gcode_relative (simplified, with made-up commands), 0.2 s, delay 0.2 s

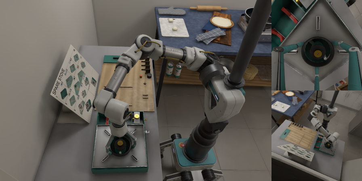R 573 125 74, 0 0 -100, -21 98 0, 116, tips 0 -61 199, 58 34 199, -56 33 199. Base. Camera 563 550 963, -9 -66 -75, -100 9 4

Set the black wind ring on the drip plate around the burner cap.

G91 G1 X0.0 Y0.0 Z0.0 A0.0 B0.0 C0.0 S127.1
M100 (thumb) 0.0 -6.1 0.0
M100 (index) 3.3 1.4 0.0
M100 (middle) -2.1 1.2 0.0
